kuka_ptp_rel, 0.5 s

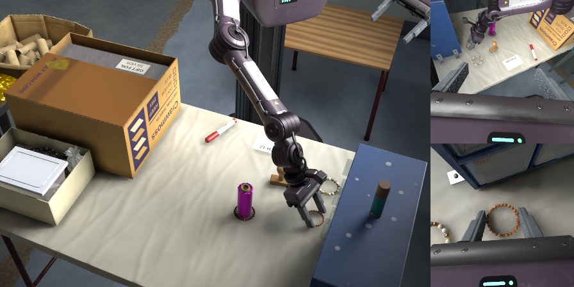R joints 84 24 -115 40 -33 19 -89, 759 -232 766, 46 27 -85, 51 -86 0, 54. L joints 89 61 -57 107 -65 34 -99, 494 97 1138, 16 -82 -54, -97 -23 6, 110. Torso joints 644. Camera 1508 -808 1958, -66 25 -71, 36 93 -1

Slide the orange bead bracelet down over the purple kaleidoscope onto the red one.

R: PTP_REL {A1 2.17, A2 3.16, A3 1.21, A4 5.36, A5 -1.89, A6 -3.39, A7 2.01}
R: GRIP(48.0)
L: PTP_REL {A1 0.00, A2 0.04, A3 0.04, A4 0.09, A5 0.02, A6 0.00, A7 0.05}
